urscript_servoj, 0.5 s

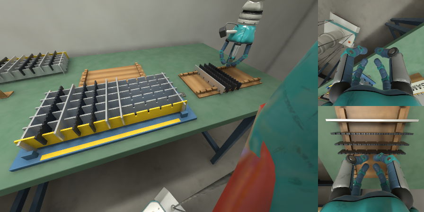R joints 25 111 -65 110 -78 46 -104, 264 -575 77, 2 3 -100, 34 -94 -3, 19, tips 0 -16 123, 16 0 123, 0 16 123, -16 0 123. L joints 106 84 -121 119 -80 60 119, 381 370 165, 0 0 -100, 30 95 0, 27, tips 0 21 123, 20 0 123, 0 -20 123, -20 0 123. Torso joints 531. Base. Head -44 44. Camera 135 -57 269, 52 -50 -69, -70 -72 0
servoj([0.4431, 1.9386, -1.1384, 1.9261, -1.3565, 0.7999, -1.8195]) # right
rq_move(217) # right
set_thumb([0.000, -0.016, 0.123]) # right
set_index([0.016, 0.000, 0.123]) # right
set_middle([0.000, 0.016, 0.123]) # right
set_ring([-0.016, 0.000, 0.123]) # right
servoj([1.8553, 1.4678, -2.1106, 2.0830, -1.4015, 1.0450, 2.0760]) # left
rq_move(200) # left
set_thumb([0.000, 0.021, 0.123]) # left
set_index([0.020, 0.000, 0.123]) # left
set_middle([0.000, -0.020, 0.123]) # left
set_ring([-0.020, 0.000, 0.123]) # left
set_torso([0.531])
set_base([0.000, 0.000, 0.0000])
set_head([-0.7693, 0.7675])

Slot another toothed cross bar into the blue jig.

servoj([0.4129, 1.8375, -1.1554, 1.8757, -1.4456, 0.7619, -1.7695]) # right
rq_move(220) # right
set_thumb([0.000, -0.014, 0.123]) # right
set_index([0.015, 0.000, 0.123]) # right
set_middle([0.000, 0.014, 0.123]) # right
set_ring([-0.014, 0.000, 0.123]) # right
rq_move(199) # left
set_middle([0.000, -0.020, 0.124]) # left
set_base([0.000, 0.000, 0.0002])
